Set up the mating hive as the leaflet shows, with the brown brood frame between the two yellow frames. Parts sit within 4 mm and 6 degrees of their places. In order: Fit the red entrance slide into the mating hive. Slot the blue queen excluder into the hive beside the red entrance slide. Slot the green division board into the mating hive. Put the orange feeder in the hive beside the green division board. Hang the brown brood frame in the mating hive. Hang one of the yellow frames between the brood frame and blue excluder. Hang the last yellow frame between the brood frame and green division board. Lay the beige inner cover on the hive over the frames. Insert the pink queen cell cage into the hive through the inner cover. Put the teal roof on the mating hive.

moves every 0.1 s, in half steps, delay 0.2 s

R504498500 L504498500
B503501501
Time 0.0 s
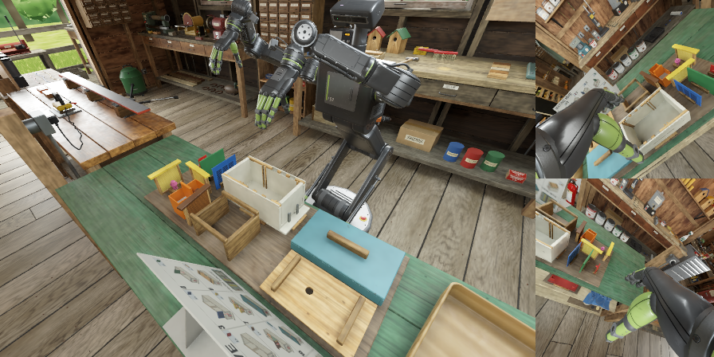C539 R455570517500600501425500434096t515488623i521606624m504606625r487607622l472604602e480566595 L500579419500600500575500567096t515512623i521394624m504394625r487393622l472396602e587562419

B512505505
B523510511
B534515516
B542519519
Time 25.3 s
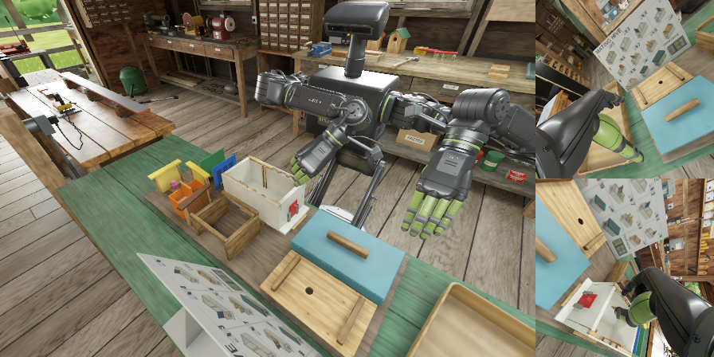C539 R517612382464586536435505424016t515526625i515570626m506543578r490540566l478540559e498566440 L574598338499600500564501576096t515512623i521394624m504394625r487393622l472396602e656584374

Rt500476497i506521497m501556525
Ri505510497m502534505
Rm502517499
hold
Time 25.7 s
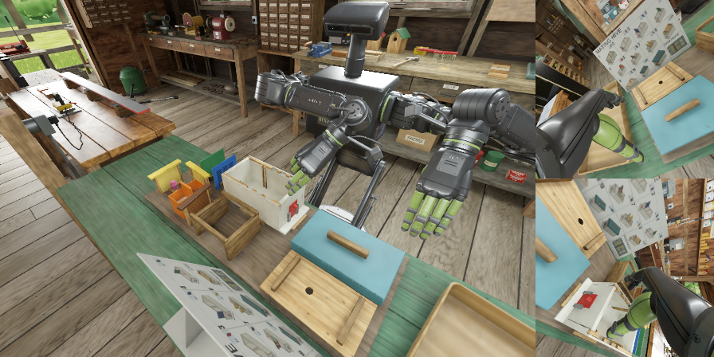C539 R517612382464586536435505424095t515490624i522604625m505597626r490540566l478540559e498566440 L574598338499600500564501577096t515512623i521394624m504394625r487393622l472396602e656584374

hold
Ri500504499
hold
hold
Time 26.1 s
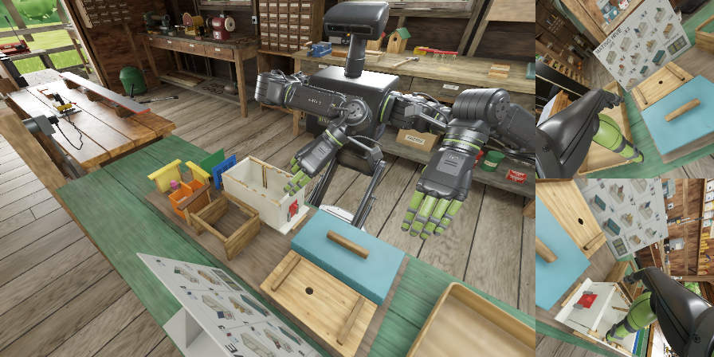C539 R517612382464586536435505424096t515488623i524602625m506606625r490540566l478540559e498566440 L574598338499600500564501577096t515512623i521394624m504394625r487393622l472396602e656584374

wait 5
R500496504t500502501i500498501m500498500
R498488504500498500500t500517501i500486501m500488500
R494480508498496500500t500516501i500489501m500488500e498476510
R481476519498488496500t501511500i500490499m501488500e473466525
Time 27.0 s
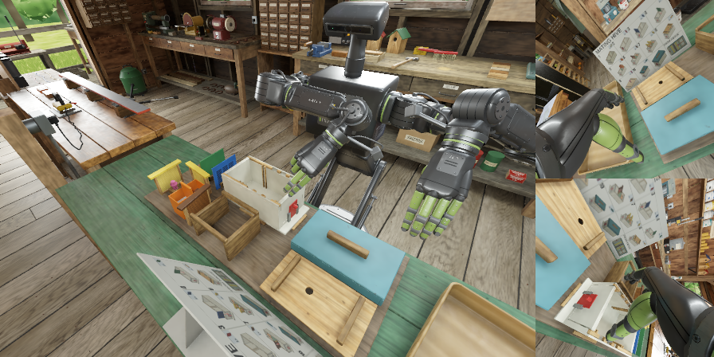C539 R517612382464586536435505424096t515488623i524606624m506606625r490540566l478540559e498566440 L574598338499600500564501577096t515512623i521394624m504394625r487393622l472396602e656584374

R467476533498480492500t501505500i500490499m501488500e443472540
R453480545496470490500t500500498i500488500m500488500e414492555
R442486552494464488500t499502498i500487500m500488500e398510569
R438492556494460486500t500509499i500488500m500488500e396518581
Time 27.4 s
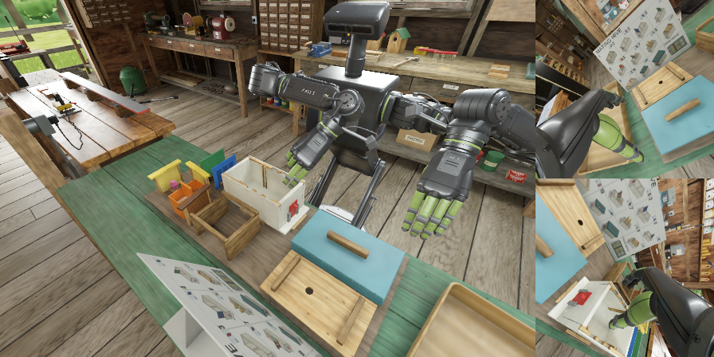C539 R514607385464587532442506418069t516505626i524589625m507589625r490540566l478540559e491561446 L574598338499600500564501576096t515512623i521394624m504394625r487393622l472396602e656584374

R438496558494460486500t500511500i500488500m500488500e401522591
R438500558494460488500t500512500i500489500m500488500e411528599
R438504556496460488500t500511500i500489500m500489500e421536604
R436504556496460486500t500511500i500495500m500495500e431542610
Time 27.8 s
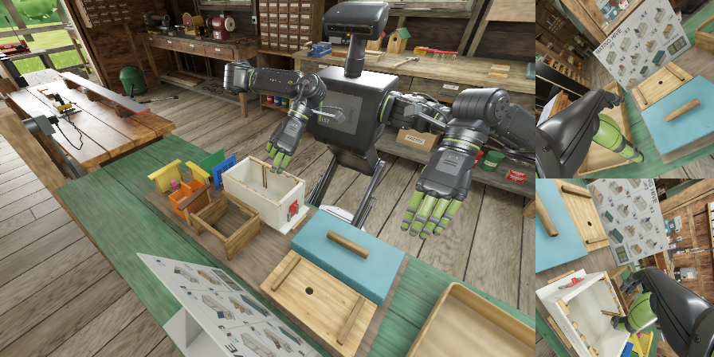C539 R501606396465592518469506405046t515512624i524573625m506573625r490540566l478540559e469564464 L574598338499600500564501576096t515512623i521394624m504394625r487393622l472396602e656584374

R436508556498460486500t500510500i500496500m500496500e443546612
R436512554498460486500t500501500i500499500m500499500e457548611
R438514554500462486500t500503499i500496499m500496499r500500499
R438514554500462486500t500505500i500499500m500499500r501500500
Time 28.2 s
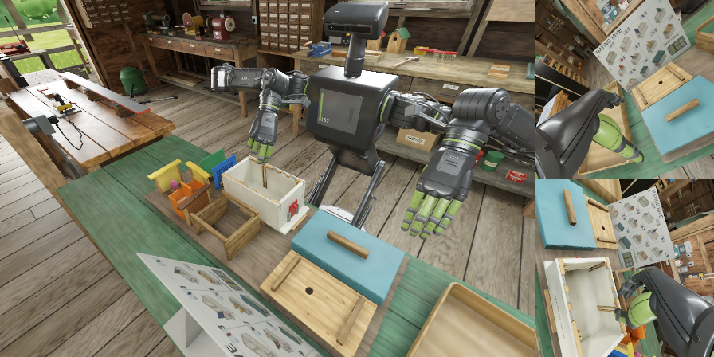C539 R487608407470595505499505400023t515526624i524563625m506564625r490540566l478540559e453572488 L574598338499600500564501576096t515512623i521394624m504394625r487393622l472396602e656584375

R438516552502460486500t500504500r500500501
R436520550502460488500t500503500r500500501
R438522550502460488500t500503499i500499499m500498499r500500499
R440524550504462488500t500499500i500501500m499500500r500500499
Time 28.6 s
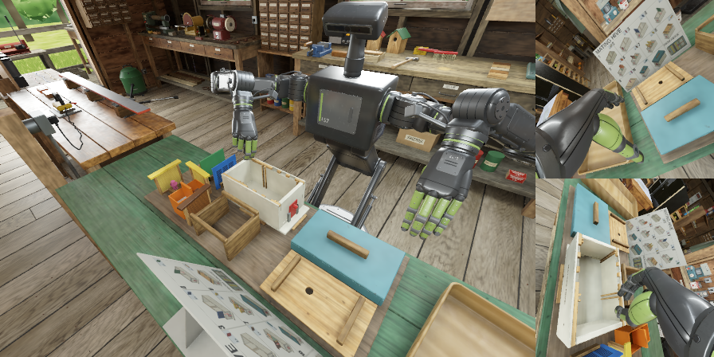C539 R474612418480598499529505404016t515530624i524561625m506561625r490540566l478540559e448582509 L574598338499600500564501576096t515512623i521394624m504394625r487393622l472396602e656584375

R441526548506462488500t500501500i500501500m500501500r499500500
R441528546504462488500t500500501r500500501
R443528546504464488500e502512514
R451526541504468490500l501499501
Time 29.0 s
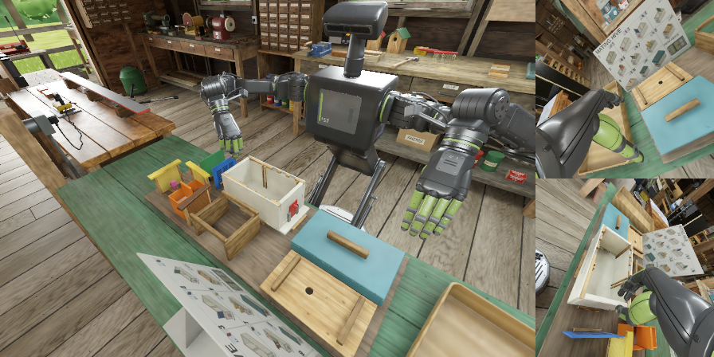C539 R461617429490600498555504417015t515531624i524562625m506561625r490540566l478540559e448589520 L574598338499600500564501577096t515512623i521394624m504394625r487393622l472396602e656584375

R461524533502474494500
R475522521502482496500
R488516512502490498500
R496508506
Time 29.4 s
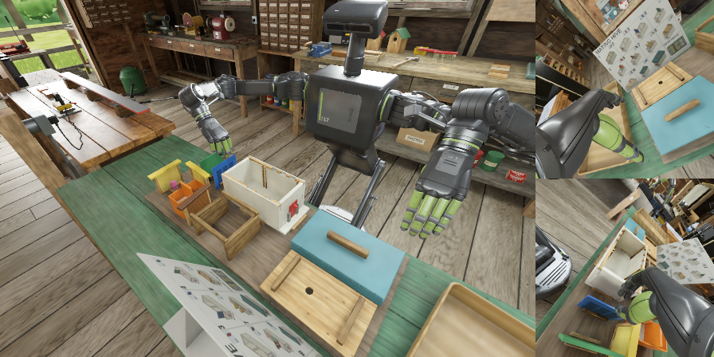C539 R451624437499600499573500432015t515532625i524562625m506562625r490540566l479539560e449592522 L574598338499600500564501576096t515512623i521394624m504394625r487393622l472396602e656584375

hold
hold
hold
hold
hold
